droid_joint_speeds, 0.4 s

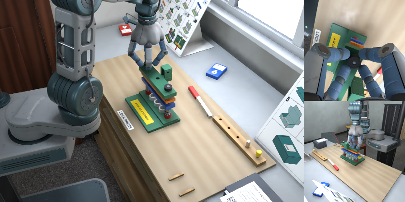R joints 27 -65 6 110 -1 65 51, 473 130 176, -1 0 -100, 98 -22 -1, 30, tips 0 -25 157, 25 0 157, 0 25 157, -24 0 157. Torso joints 539. Base. Camera 217 -793 826, 21 72 -66, 96 -29 -2

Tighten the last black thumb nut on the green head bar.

[0.08, -0.11, 0.05, -0.06, 0.04, 0.01, -2.10, 0.81, 0.000, 0.000, 0.000, 0.000, 0.000, 0.000, 0.000, 0.000, 0.000, -0.003, 0.000, 0.001, 0.000, 0.000, 0.000, 0.000]
